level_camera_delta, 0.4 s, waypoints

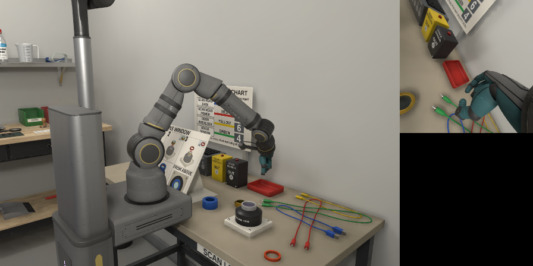R 248 403 1146, 0 100 -2, 44 2 90, 8, tips 14 24 91, 15 54 92, 5 37 63. Base. Camera 531, 0 21 98, 100 0 0

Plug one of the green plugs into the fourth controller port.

R539592522504488495494t501506497i501492497m500500499 B500500500
